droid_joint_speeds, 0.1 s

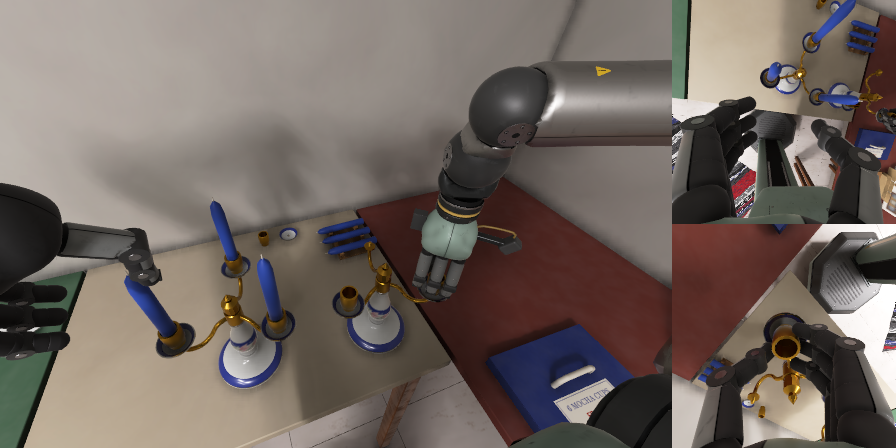R joints 145 61 -130 134 -79 25 17, 383 -302 211, 0 2 -100, -76 65 1, 22, tips 0 -18 144, 23 18 146, 0 22 147, -23 13 144. L joints 156 43 -95 136 -73 43 -70, 351 120 402, 32 -13 -94, 9 -98 17, 64, tips 0 42 145, 23 -40 147, 0 -40 147, -23 -40 147. Torso joints 685. Base. Camera 133 -30 620, 71 -25 -66, -34 -94 0

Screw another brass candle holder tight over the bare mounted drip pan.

[0.04, 0.05, -0.03, 0.03, 0.00, -0.06, 2.05, 0.94, 0.000, -0.041, 0.020, 0.000, 0.019, 0.010, 0.000, 0.026, 0.010, 0.000, 0.012, 0.011, 0.00, 0.00, 0.00, 0.00, 0.00, 0.00, 0.00, 0.49, 0.000, 0.000, 0.000, 0.000, 0.000, 0.000, 0.000, 0.000, 0.000, 0.000, 0.000, 0.000, -0.001, 0.000, 0.000, 0.00]
